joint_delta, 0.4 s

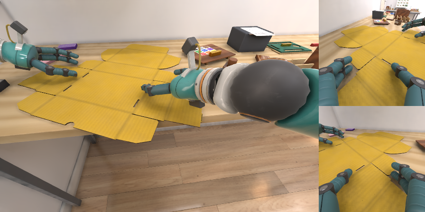R joints 29 38 -49 118 -10 -50 144, 487 -62 825, 81 38 -44, 42 -91 -1, 90, tips 0 -54 146, 12 53 147, -12 52 147. L joints 57 27 14 32 77 -86 -7, 623 219 824, 24 -87 -44, -96 -26 -1, 90, tips 0 54 146, 12 -53 147, -12 -53 147. Torso joints 470. Base. Head -8 44. Camera 189 -11 1024, 71 -10 -69, -13 -99 0

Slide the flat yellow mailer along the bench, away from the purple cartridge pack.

R502499493491490506510499t500501500i500500500m500500500 L498499500498500503495501t500500500i500500500m500500500 B500500500
